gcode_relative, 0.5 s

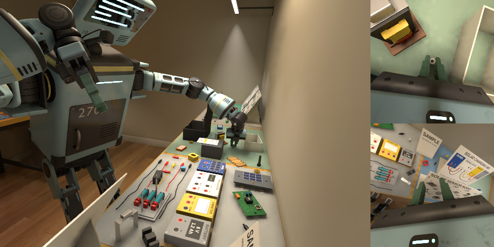R 465 -251 404, 62 1 -79, 63 -61 49, 36. L 470 656 25, -22 42 -88, 89 47 0, 13. Base. Camera 870 -529 505, -52 81 -29, 83 55 5

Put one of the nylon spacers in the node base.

T2 G91 G1 X0.0 Y-0.4 Z37.7 A-0.8 B0.3 C-1.8 S0.0
